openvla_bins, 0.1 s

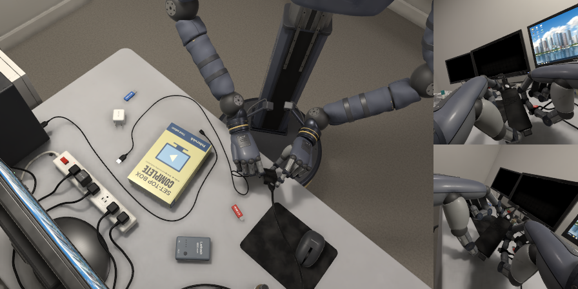R 115 92 1078, 20 83 52, 16 50 -85, 0, tips 18 34 107, 23 53 108, 7 45 63, -10 43 56, -22 42 51. L 170 90 1056, -64 73 25, -1 -33 94, 61, tips 14 5 124, 14 -97 125, 7 -45 63, -10 -43 56, -22 -42 51. Base. Camera 1028, 7 -47 -88

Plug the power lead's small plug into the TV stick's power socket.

128 128 128 128 128 128 1 128 128 128 128 128 128 128 128 128 128 128 128 128 128 128 128 128 128 128 128 128 122 128 128 128 128 128 128 128 128 128 128 128 128 128 128 128 128 128 128
